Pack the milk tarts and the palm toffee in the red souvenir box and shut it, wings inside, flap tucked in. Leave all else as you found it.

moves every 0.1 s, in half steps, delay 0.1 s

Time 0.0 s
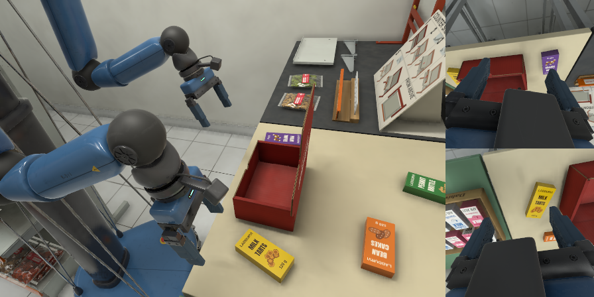C539 R480606314525597497531495595094e391574330 L484605413537591483562489577094e388574441

hold
R501498501501506499500 L503500500501504499500
R503498503503518497500 L507498501506512497500
R507498504507534496500 L513498504511520494500
R511496506511548492500 L518496504514530492500
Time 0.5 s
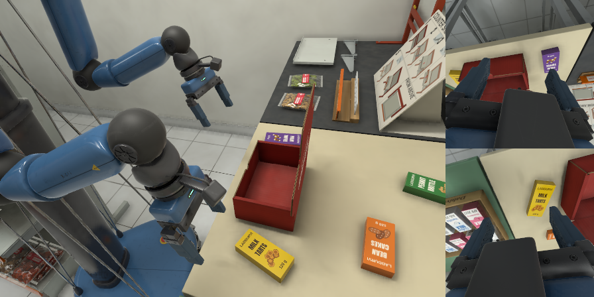C539 R481606314526596496540492591094e391574331 L485605414537591483567486573094e388574441

R514494509511560489500 L524496504517540489500
R514494509514568489500 L530494504521546487500
R515494510516570487500 L531494506524550485500
R515496510516572487500 L532496507524552485500
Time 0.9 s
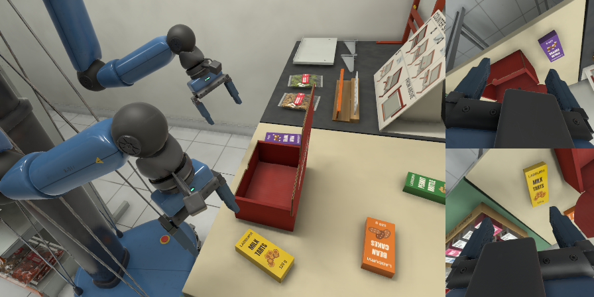C539 R484605316531595492576480562094e390574331 L491604415540590485584471546094e392574440

R514496509516572487500 L534494506524552485500
R514494509516570487500 L534494506524552485500
R514494509516570487500 L531496506526550486500
R514496509517572486500 L531496506527550485497
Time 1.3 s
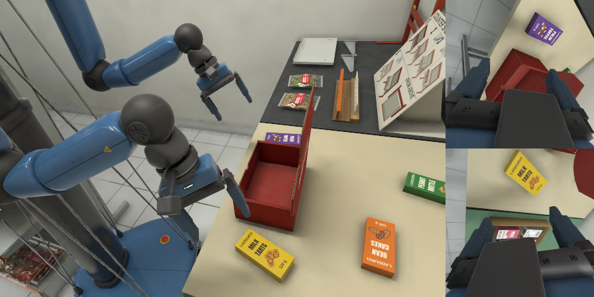C539 R487604318534593485594467511094e391574331 L498603416544588485590456504094e396574439

R514498509518570485500 L531496506527552485500
R514498509520570483496 L532496507528552486495
R514496509521568482500 L532498507528550486500
R514496509521568482493 L532498504528548486500
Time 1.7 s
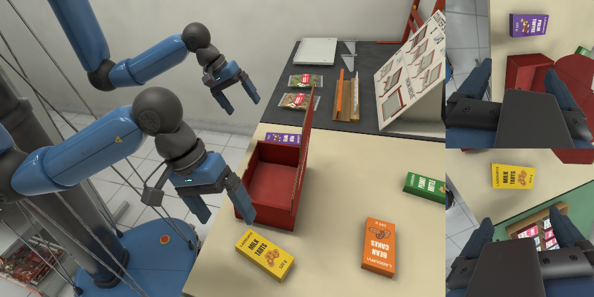C539 R490603320536591479580459457093e393574331 L505603418548586485577450460089e401574438

R514500511521568479500 L532498504528550486500
R515500510523566478497 L531500506528550486494
R515500510523564475500 L532500507531548486500
R514500509523566472496 L531500506531548486497
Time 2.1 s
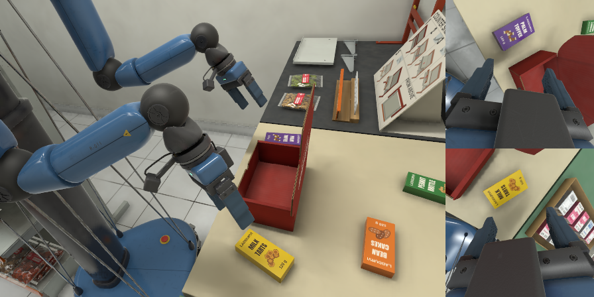C539 R494603322539589475541459418084e395574331 L513603419551584485550456425083e405574438

R514502509523566472500 L531502506531548486500
R514502509524564473497 L531500506533548485497
R515500510523564472500 L531502506533548485500
R515500510523564472497 L531502506531548486497
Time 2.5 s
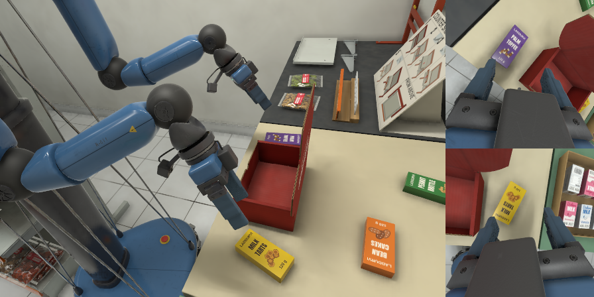C539 R497603324543585470488472405077e395574332 L520603420555582486514474404077e409574437

R514502509523562472500 L531500506528544486500
R513500507520558475500 L525500506524538487500
R508500506517546480500 L518500502518528490500
R504500504513532485500 L513500501514520494500
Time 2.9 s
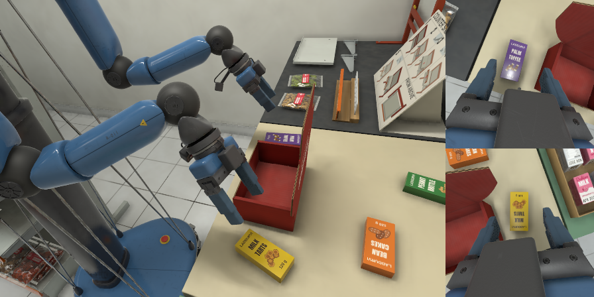C539 R500604326545581462444493418074e397574333 L526604421558580484482494402074e413573437

R501500501507520490500 L507500501509512497500
R501500501503508497500
hold
hold
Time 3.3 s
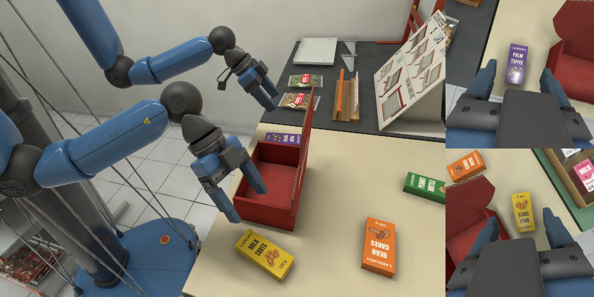C539 R501604326544581461434500425074e398574333 L527604421559579484474500403074e415573437

hold
R500504500 L500504500
R499516499e499518499 L500516500e500518500
R499532499e500536500 L500532500e500536500
R500544500e500544500 L500546500e497544500
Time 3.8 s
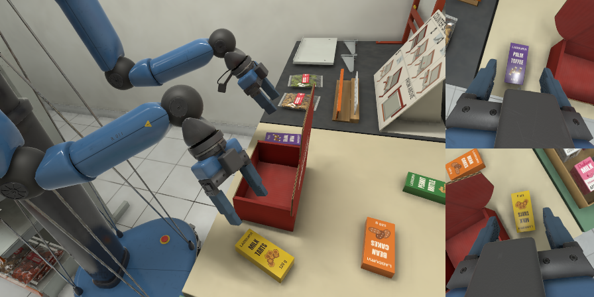C539 R500607326544581461434500425074e398575333 L527607421559579484474500403074e415574437

R501552501e497542500 L500552500e497542500
R500546500e497540500 L500546500e497542500
R500540500e500540500 L500540500e500540500
R500540500e500540500 L500538500e500540500
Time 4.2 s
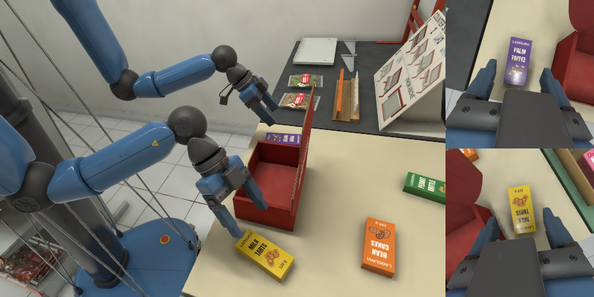C539 R501617326544581461434500425074e398584333 L528617421559579484474500403074e414584437

R500538500e500540500 L499538499e500540500
R500534500e500540500 L500534500e500540500
R500526500e501540501 L500526500e500540500
hold
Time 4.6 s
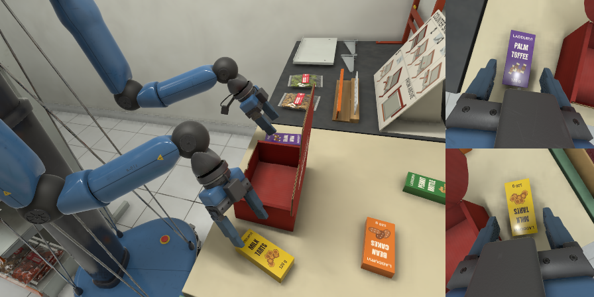C539 R501626326544581461434500425074e398593333 L527626421559579484474500403074e414593437

hold
L499500501
hold
hold
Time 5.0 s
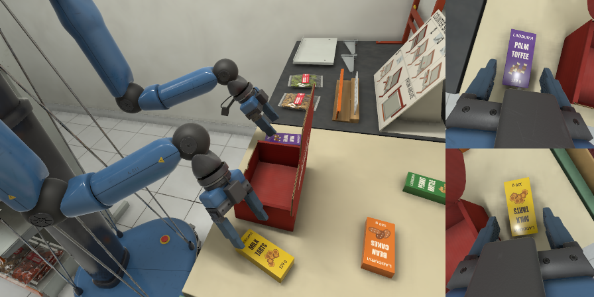C539 R501626326544581461434500425074e398596333 L527626422559579484474500403074e415595437

R507510493 L510508496
R514518486 L521518493500502500500
R526528478 L535526490
R531536472 L542536489
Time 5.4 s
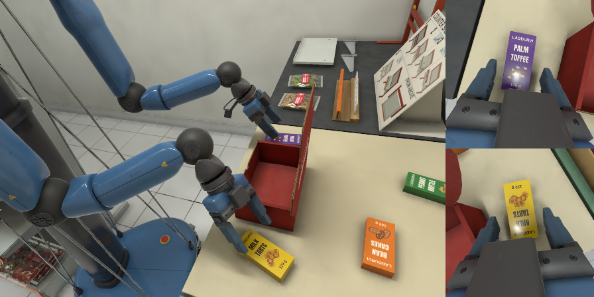C539 R503629324544581461434500425074e399596333 L531629421559579484474500404074e416595437

R531542472500498500500 L541540488500502500500
R527540476 L537540489
R518532482 L526532492
R511522489500500500477 L516522496501500499478
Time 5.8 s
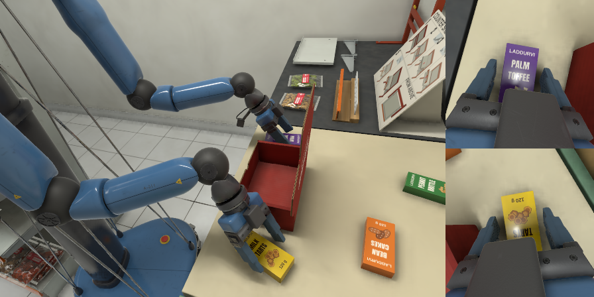C539 R509638319544581461434500425074e404595333 L540638418558579483473500404074e425593436

R506512494 L507514499
R500506497
hold
hold
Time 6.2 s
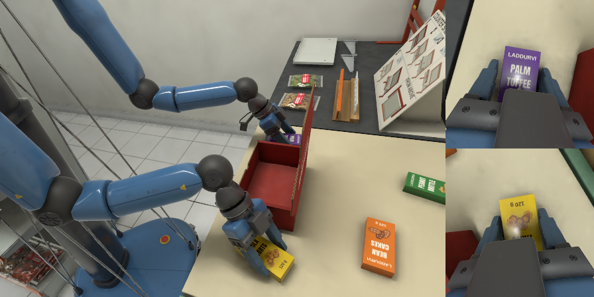C539 R511640317544581461434500425056e405595333 L541640418559579484473500404061e427592435

hold
hold
R499500501500500500496 L500502500500500500496
hold
hold
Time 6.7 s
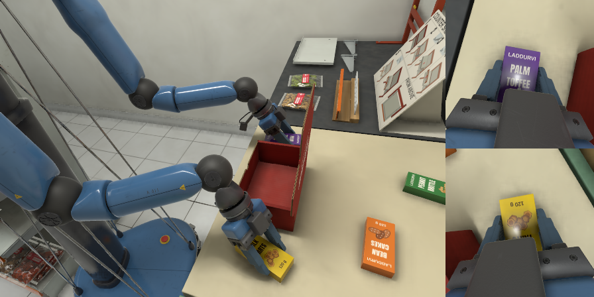C539 R510640317544581461434500425054e405595333 L541640418559579483473500404055e427592435

hold
R501486501 L499486499
R501472501500496500500 L499468496500502500500
R500456506500488500500 L499442490500506500500
R496446513500480500500 L493424482500508500500
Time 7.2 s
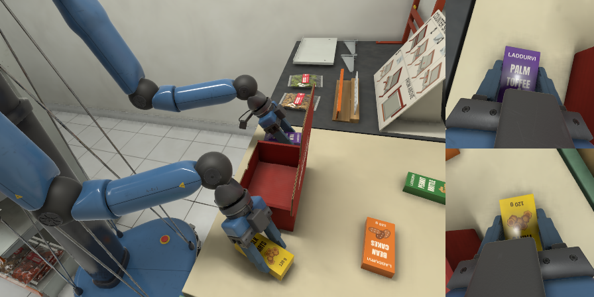C539 R511638318545581462435500424054e405595333 L541637417559579483472500404055e426592435

R491438517500474500500 L485418465499510499500
R486436517500470500500 L479422448499510499500
R477438514500472500500 L474438431500508500500
R472444511500476500500 L471456416
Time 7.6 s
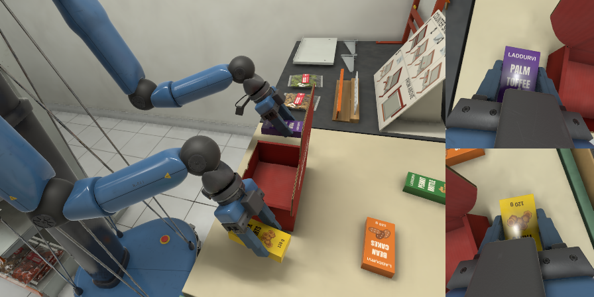C539 R509625321551581471451500413054e401596332 L538620410558579479466500406055e427592434

R473458507500484500500 L469476409
R480472503500490500500 L469492406
R489486500500494500500 L471500414
L474500422
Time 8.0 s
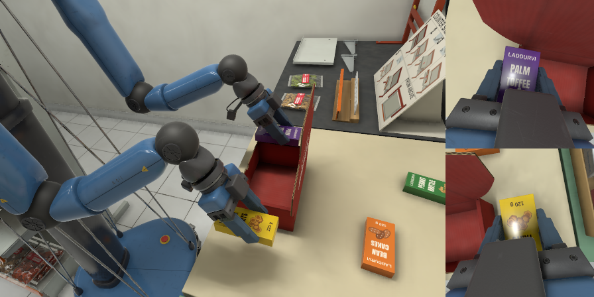C539 R503615323555581478463500407054e397596332 L531614390557579478464500407055e426592429

L481500440
L488500462
L493500482
L497498494500502500500
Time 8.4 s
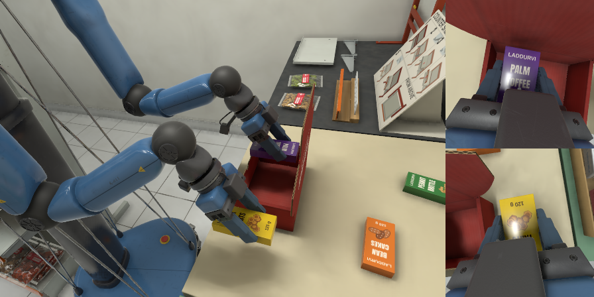C539 R503615322555581479464500407054e396596331 L527615377557579478464500407055e425592425

hold
hold
L501514501
L503534500
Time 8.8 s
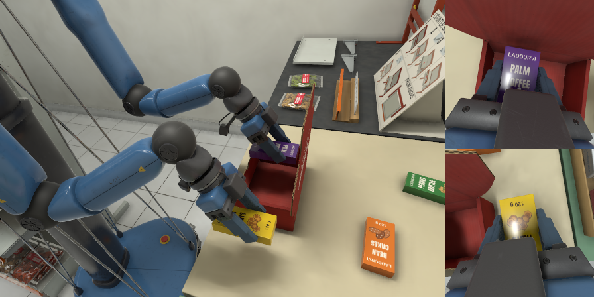C539 R503615323555581479464500407054e396596331 L527615376557579478463500407055e425592425

L504554499
L506566500
L506572500
L504570499
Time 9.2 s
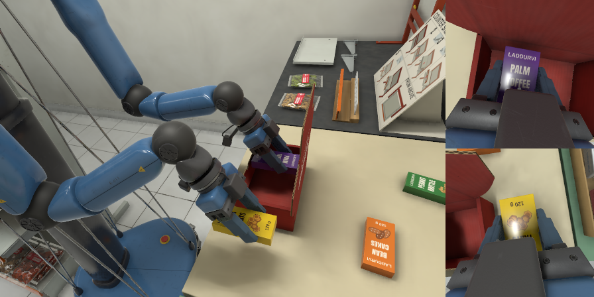C539 R503615323555581479464500407054e396596331 L528626376557579478464500407055e424592425

L501556499
L501538499500500500511
L500518500
hold
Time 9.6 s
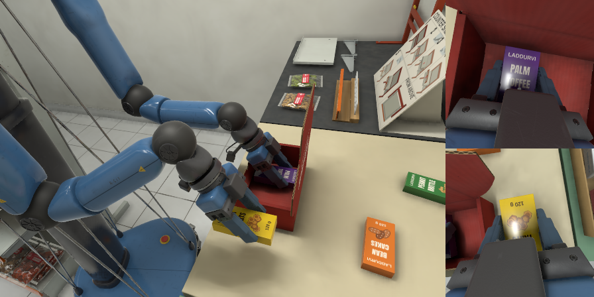C539 R503615323555581479464500407054e396596331 L529639376557579478464500407055e424592425

hold
hold
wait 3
R500498503 L500498500
R506498514 L497484500
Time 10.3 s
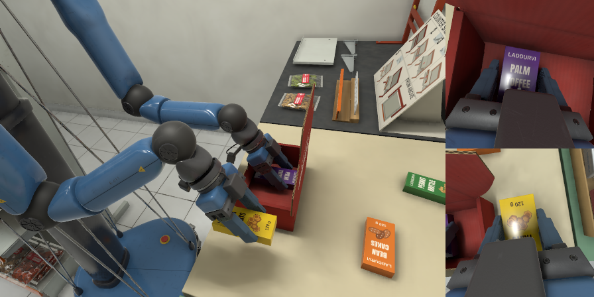C539 R503615323555581479464500407054e396596331 L529639376557579478464500407066e424592425

R513498527 L496464501
R521498547 L494442503
R529498564 L493426507500502500500
R536496577 L494422517501510501500
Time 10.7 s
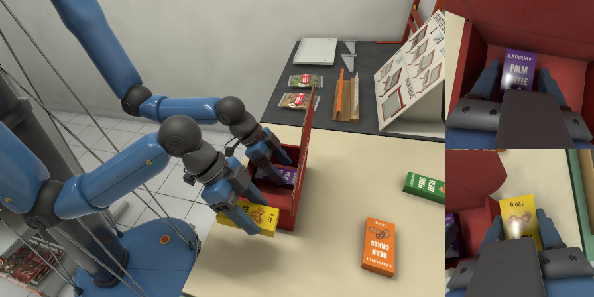C539 R506615328555581479464500407054e399596332 L528632376557579478464500407066e424592426

R538496584 L497430531501520501500
R539496588 L501446541501528501500
R540500587 L504464547503534503500
R535520570 L504472550503536503500
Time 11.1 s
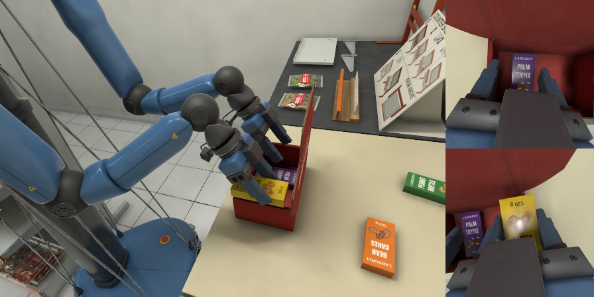C539 R514614346555581478464500407054e410594338 L527617382553580471451501413066e425592428

R528542548 L503474548503536503500
R515560524 L504474547503536503500
R507568504 L510472544503536503497
R504570496 L517476540506536503500
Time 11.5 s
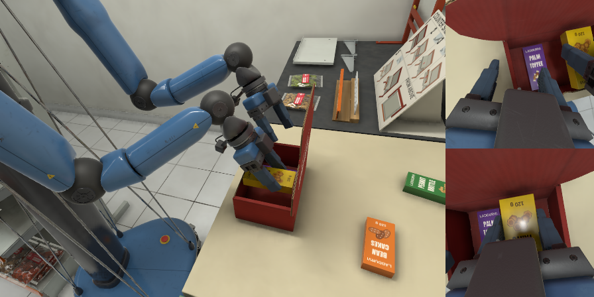C539 R520623358555581478464500407054e416592342 L528611393542581459429501430066e430591432

R501566496 L527476536506534503500
R501552499 L537476531503534503500
R501536499500500500512 L542476529503536503496
R501518499 L544476527503536503500
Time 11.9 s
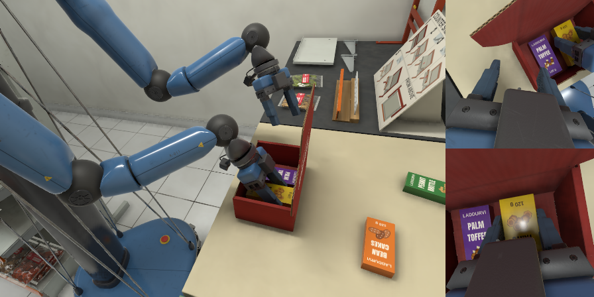C539 R521637357555581479464500407054e415592341 L534606401528583452413501451063e443585435

L542476526503534503500
L539478526504532501500
L535480521504528501497
L527484519503522500500
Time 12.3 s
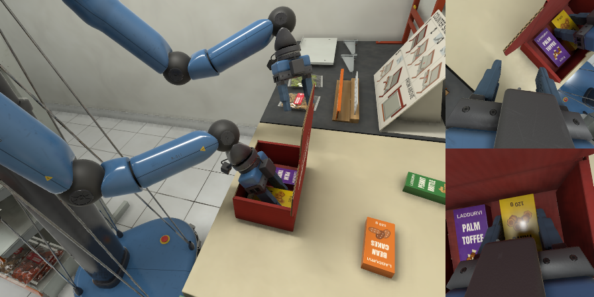C539 R522639357555581478464500407054e415592341 L543601407513585449403500476059e459574438

L517488511501514501500
L507494504501506501500
hold
L500500500
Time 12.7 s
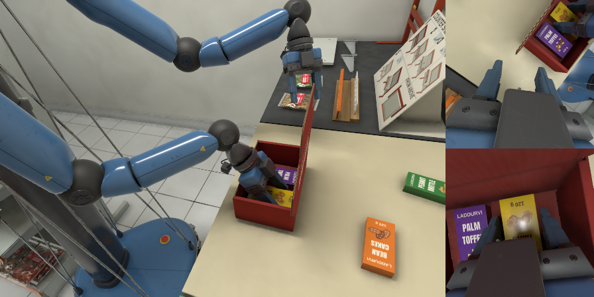C539 R522639357555581479464500407066e415592341 L548598410506586449401499488056e466567439

hold
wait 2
R499484501
R496464501
R491442503
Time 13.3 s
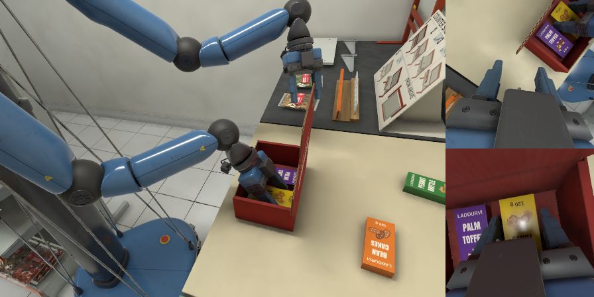C539 R522638357555581479464500407066e415592341 L548598410506586449401500488056e466567439

R490426501500498500500
R485420490500488500500
R478428477500480497500
R473448470500472497500
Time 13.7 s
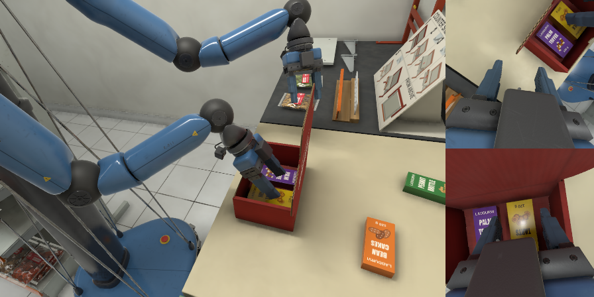C539 R519623357556581481468500405066e413593341 L548598410506586449401500488056e466567439

R472464463500466497500
R471472462500464497500
R471472462500464497500
R473472462500466497500
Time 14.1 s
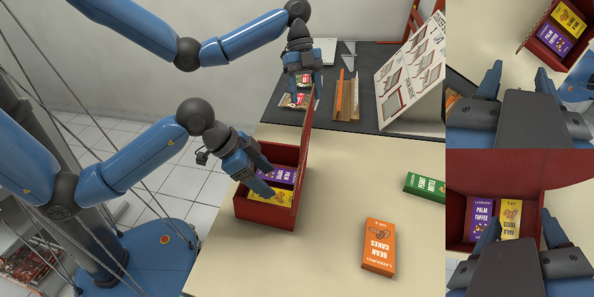C539 R513614349560580496492501400066e405595335 L548598410506586449401500488056e466567439

R478474460499466499497
R485476456499464499500
R493476453501464499500
R502478451501464499500
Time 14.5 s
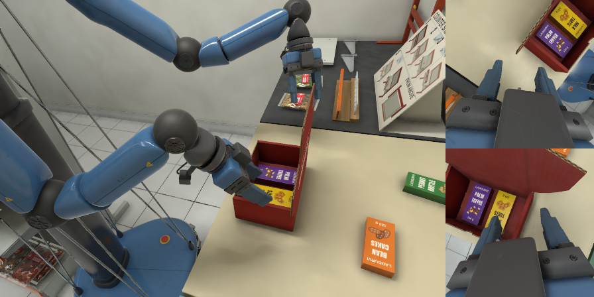C539 R508608340561578512519501402066e400596331 L548598410506586449401500488056e466567439

R510480448500464497493
R513480448499466499500
R513480448499466499500
R510482451499468499500
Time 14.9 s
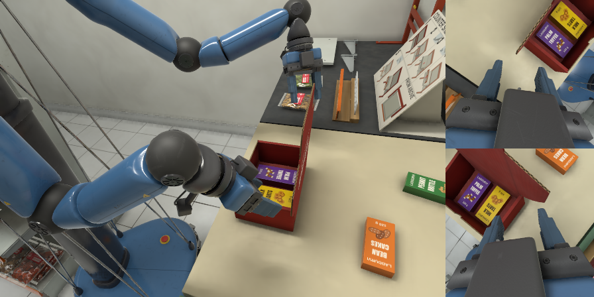C539 R509603329556577529544501410058e407595327 L548598410506586449401500488056e466567439

R509482455500472497497
R506486466501478499500
R503490477500484500500
R501494490
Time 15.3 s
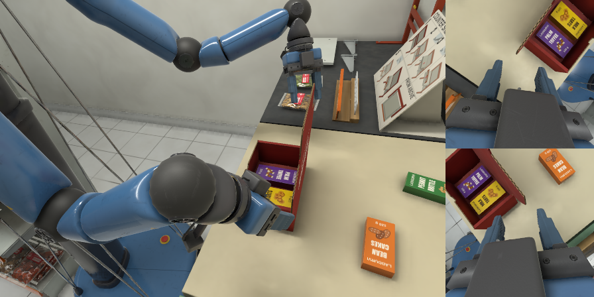C539 R511600320550576541563500422055e416592321 L548598410506586449401500488056e466567439

hold
R500500500
hold
R500500500500500500497 L499500499500500500496
R506504506 L500504492
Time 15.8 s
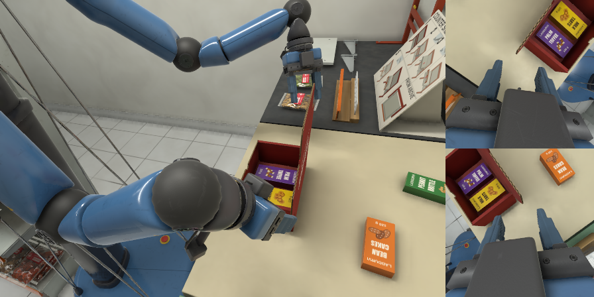C539 R512599318549577542565500424055e417591319 L548598410506586449401500488056e466567439

R514508511 L502508482500500500488
R521514519 L503512472
R527518524500500500464 L504516465500500500474
R527516524 L504518465
